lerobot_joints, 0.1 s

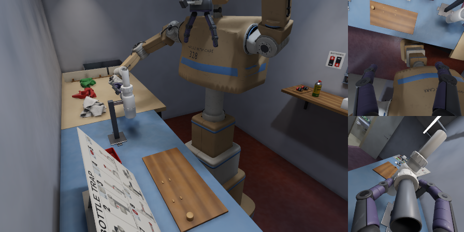R joints 31 64 -61 83 -9 62 99, 394 -257 192, 25 97 0, 76 -19 62, 56, tips 0 -37 146, 0 36 147. L joints 156 13 -99 101 -85 64 -94, 253 125 472, 0 0 -100, 0 -100 0, 126, tips 0 75 146, 0 -74 147. Torso joints 602. Base. Camera 844 704 592, -55 -70 -46, -77 63 -3
{"right_j1.pos": 31.4, "right_j2.pos": 64.0, "right_j3.pos": -60.8, "right_j4.pos": 82.8, "right_j5.pos": -9.3, "right_j6.pos": 61.8, "right_j7.pos": 99.0, "right_grip.pos": 44, "right_thumb_x.pos": 0.0, "right_thumb_y.pos": -37.0, "right_thumb_z.pos": 145.7, "right_index_x.pos": 0.0, "right_index_y.pos": 35.6, "right_index_z.pos": 146.7, "left_j1.pos": 156.5, "left_j2.pos": 12.9, "left_j3.pos": -99.4, "left_j4.pos": 101.1, "left_j5.pos": -84.6, "left_j6.pos": 64.3, "left_j7.pos": -94.3, "left_grip.pos": 100, "left_thumb_x.pos": 0.0, "left_thumb_y.pos": 74.5, "left_thumb_z.pos": 146.0, "left_index_x.pos": 0.0, "left_index_y.pos": -74.0, "left_index_z.pos": 146.6, "t1.pos": 601.5, "forward.pos": 0.0, "left.pos": 0.0, "turn_left.pos": 0.0}

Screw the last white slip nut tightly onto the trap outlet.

{"right_j1.pos": 34.4, "right_j2.pos": 64.3, "right_j3.pos": -66.7, "right_j4.pos": 82.4, "right_j5.pos": -3.1, "right_j6.pos": 62.4, "right_j7.pos": 75.5, "right_grip.pos": 50, "right_thumb_x.pos": 0.0, "right_thumb_y.pos": -40.0, "right_thumb_z.pos": 145.7, "right_index_x.pos": 0.0, "right_index_y.pos": 40.0, "right_index_z.pos": 146.7, "left_j1.pos": 156.4, "left_j2.pos": 12.7, "left_j3.pos": -99.6, "left_j4.pos": 100.9, "left_j5.pos": -84.6, "left_j6.pos": 64.3, "left_j7.pos": -94.4, "left_grip.pos": 100, "left_thumb_x.pos": 0.0, "left_thumb_y.pos": 74.6, "left_thumb_z.pos": 146.0, "left_index_x.pos": 0.0, "left_index_y.pos": -74.0, "left_index_z.pos": 146.6, "t1.pos": 601.5, "forward.pos": -0.1, "left.pos": -0.2, "turn_left.pos": 0.0}
